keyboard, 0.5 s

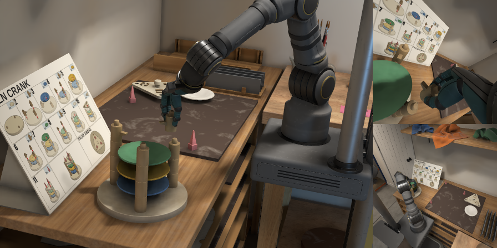R -5 538 1313, -1 100 0, -51 -1 86, 21, tips 13 21 104, 18 55 106, 3 54 105. Base. Camera 1589, 2 39 92, 100 -6 0

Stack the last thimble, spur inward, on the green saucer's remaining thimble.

> d6 r4 s11 q2 x15
